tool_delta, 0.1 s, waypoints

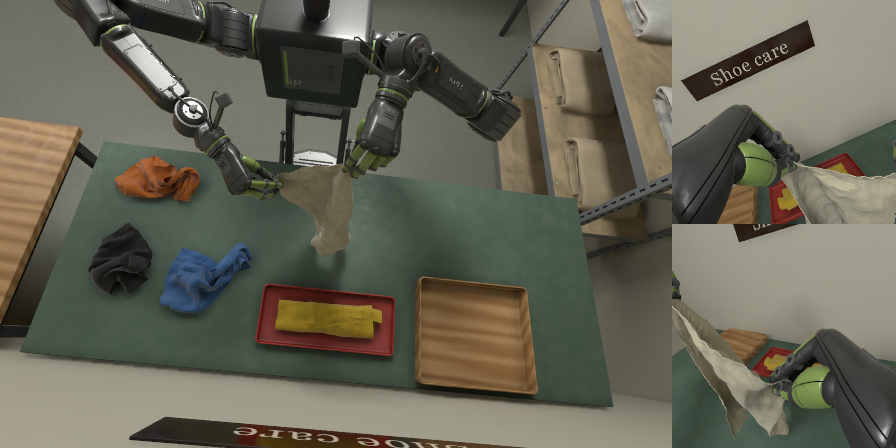R -84 674 331, 79 62 0, 10 -13 -99, 0, tips 14 42 125, 24 49 125, 6 52 125, -10 43 56, -22 42 51. L 74 552 313, -34 88 -34, 9 39 92, 0, tips 15 -41 125, 24 -46 124, 6 -50 127, -10 -43 56, -22 -42 51. Base. Camera 1005, 8 94 33, 100 -8 0

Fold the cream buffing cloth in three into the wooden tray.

R509504487493490499501t507542476i494480489m499480487r500500500l500500500 L495498498500500500501t505459476i492517490m497521486r500502501l501501500 B500500500
